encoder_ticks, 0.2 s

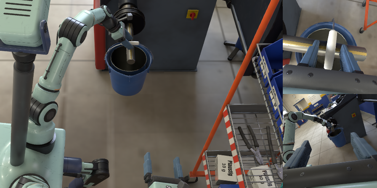R joints 20 12 11 91 63 91 80, 363 -115 932, 1 100 -7, 95 -3 -31, 94. L joints 45 17 -19 84 53 51 85, 295 616 715, 58 1 -81, 0 -100 -2, 50. Torso joints 90. Camera 186 -622 2014, 9 58 -81, 100 -6 7
2273,2185,2174,3080,2763,3087,2960,94,2565,2238,1836,3002,2655,2623,3010,50,90

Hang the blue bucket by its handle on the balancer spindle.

2273,2185,2174,3080,2763,3087,2960,94,2564,2228,1832,3003,2646,2631,3018,50,90
